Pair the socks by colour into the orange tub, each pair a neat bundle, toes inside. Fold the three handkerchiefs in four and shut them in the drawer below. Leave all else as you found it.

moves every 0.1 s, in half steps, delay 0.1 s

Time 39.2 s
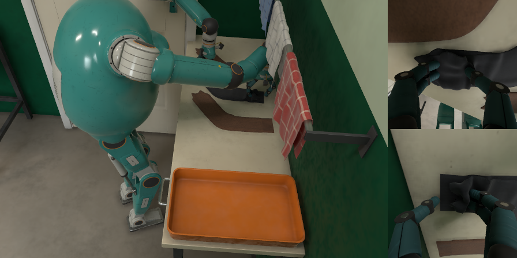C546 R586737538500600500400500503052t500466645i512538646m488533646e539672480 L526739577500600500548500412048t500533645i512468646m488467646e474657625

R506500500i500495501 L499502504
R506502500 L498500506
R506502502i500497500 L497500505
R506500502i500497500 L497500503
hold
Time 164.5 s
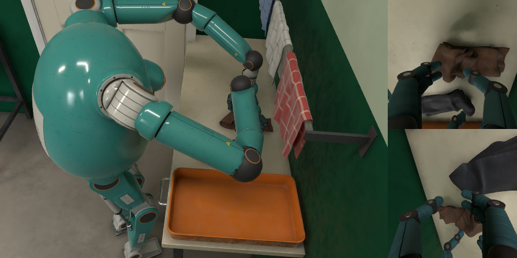C546 R566720462533594504406532511034t500474645i512525647m488525647e541672386 L557724499497600501598503479040t500529646i512472646m488472647e498635530

R489498516498502506500 L485480531499522498500
R486496521499502504500 L481480545499524498500
R483496524497502503500 L477484554500522500500
R482498526496502505500 L475488561500522500500
R481498530498502506500 L474490565499524498500e474474557
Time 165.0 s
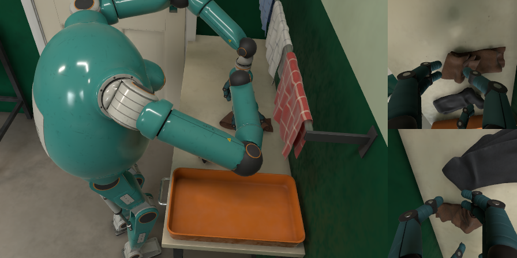C546 R562720468528596500405527512034t500474645i512525647m488525647e543673393 L551718512499600501590502457040t500529646i512472646m488472647e493628544

R479498530499502504500 L474492565499524498500
R480498528497502503500 L475494561501522498500
R482500528496502505500 L474498557500520500500
R484500529 L477498554500518500500
R484502529499502504500e505492528 L479500552500516500500
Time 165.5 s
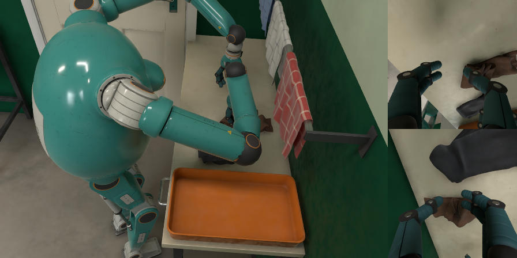C546 R557720475524597498404524513034t500474645i512525647m488525647e543674403 L545717527500600500581500441040t500529646i512472646m488472647e485623558

R484502529501502504500e509482527 L479500552500516500500
R484502529501502504500e505488528 L477500552500516500500
R481504530499502504500 L477502552500514500500
R483502531499502502500 L479498552500514500500
R483506531499502504500 L479500554500516500500
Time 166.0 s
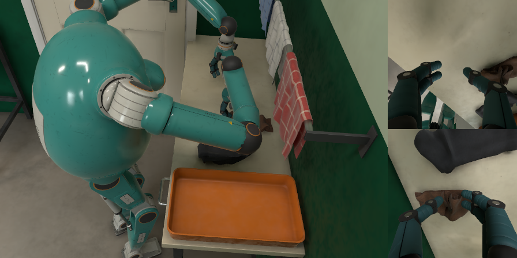C546 R552720484520598497403521515034t500474645i512525647m488525647e544672412 L538717543501600500570499429040t500529646i512472646m488472647e477623568

R483506531 L477500552502516501500
R486506529501500502500 L481500547502514501500
R487504525501502502500 L483500541500510500500
R490504520 L488500530500508500500
R494502515499500502500 L492500521500506500500
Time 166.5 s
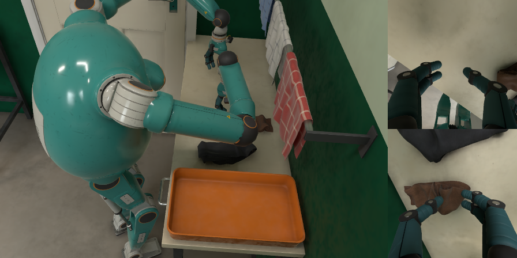C546 R548722492518598497403518516034t500474645i512525647m488525647e543673419 L533717555501600500561500421040t500529646i512472646m488472647e470623575

L495500511
R499500502
hold
hold
R498506506t500502500i500499500m500498500
R497512512t500506499i500496499m500495499
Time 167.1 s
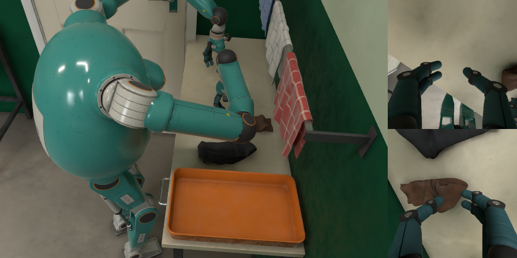C546 R547722493517598497403517516034t500474645i512525647m488525647e542674421 L532717556500600500560500420040t500529646i512472646m488472647e469623576

R495520517500498500500t500502500i500498500m500498500
R496526522500496500500t500506499i500495499m500495499
R497530520500496500500t500499501i500500501m500501501
R498532514500496500500
R500532508
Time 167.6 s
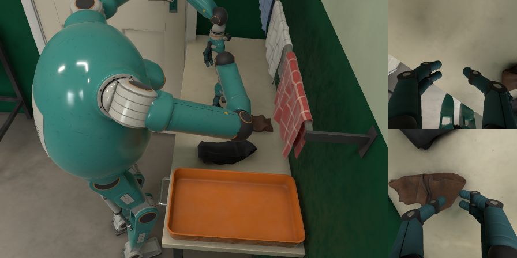C546 R546730498517598497402517513027t500478645i512522647m488522647e540676425 L532717556500600500560500420040t500529646i512472646m488472647e469623576

R500532506t500498500i500501500m500501500
R503530505
R503526503
R502520501
R502516501
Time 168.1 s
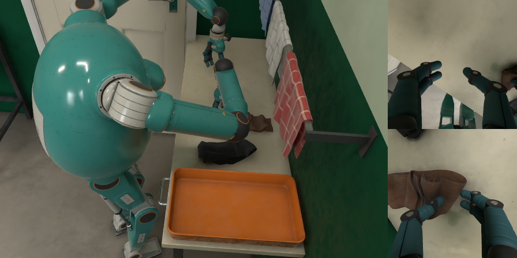C546 R547737499517598497402517513030t500476646i512523647m488523647e539679426 L532717556500600500560500420040t500529646i512472646m488472647e469623576

hold
hold
hold
Rm500501500
Rt500504500i500496500m500496500
R502504499501500498500t500505500i500495500m500495500
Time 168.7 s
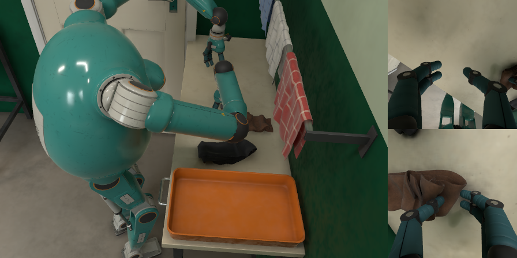C546 R547738499517598497402518513026t500478645i512521646m488521647e538680426 L532717556500600500560500420040t500529646i512472646m488472647e469623576

R504504499
R504504499501500498500t500505500i500495500m500495500
R504504499499500496500t500505500i500495500m500495500
R505504497t500505500m500495500
R504504499501500498500t500505500i500495500m500495500
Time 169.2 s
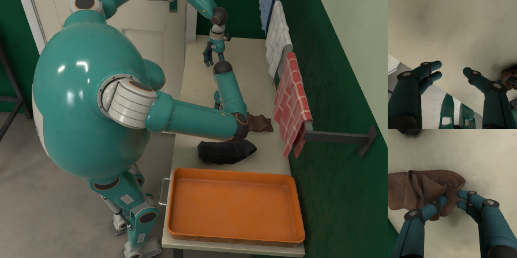C546 R548738499520598497403520513015t500482646i512516647m488514647e539680426 L532717556500600500560500420040t500529646i512472646m488472647e469623576

R504504499501500498500t500505500i500495500m500495500
R505506497499500498500t500505500i500495500m500495500
R505506497499500498500t500500499i500494500m500494500
R504506499499500498500i500494500m500494500
R507506498499500498500t500499500i500493500m500494500
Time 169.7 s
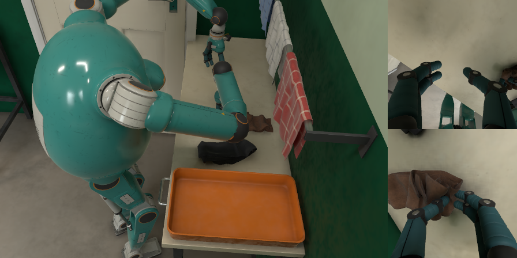C546 R549738499523597497404523513008t500484645i512510647m488508647e539679426 L532717556500600500560500420040t500529646i512472646m488472647e469623576

Ri500493499m500493499
Rt500499500i500493499m500493499
Ri500493499
Rt500506498i500495498m500495498
R503504497500500500500t500516494i500490494m500490494
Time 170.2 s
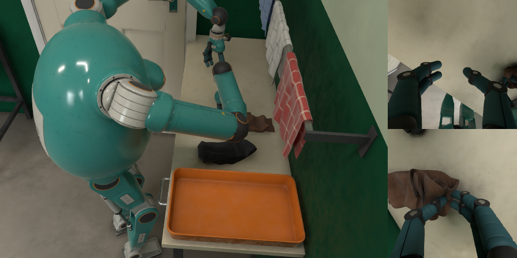C546 R550738499524597497404524512003t500483645i512504647m488501647e539679426 L532717556500600500560500420040t500529646i512472646m488472647e469623576

Rt500523490i500484491m500485491
Rt500522489i500484491m500485491
Rt500521490m500486492
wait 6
R494494500
R485486500
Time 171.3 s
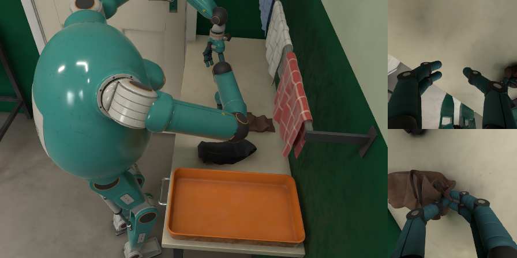C546 R550738499524597497404524512000t500487644i512502646m488500645e539679426 L532717556500600500560500420040t500529646i512472646m488472647e469623576

R473486501
R462490502
R453494504
R449498505
R451500505
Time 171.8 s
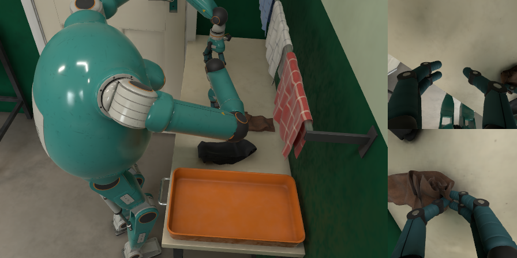C546 R540735500524597497404524513000t500487644i512501645m488500645e538680428 L532717556500600500560500420040t500529646i512472646m488472647e469623576

R455500504
R463498504
R474500503e501496511
R487500501e504492507
hold
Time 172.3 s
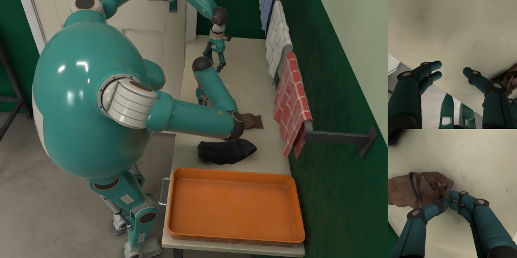C546 R530735501524597497404524512000t500487644i512501645m488500645e537681431 L532717556500600500560500420040t500529646i512472646m488472647e469623576

R500500500
hold
hold
hold
R502490501
R504478499500498500500
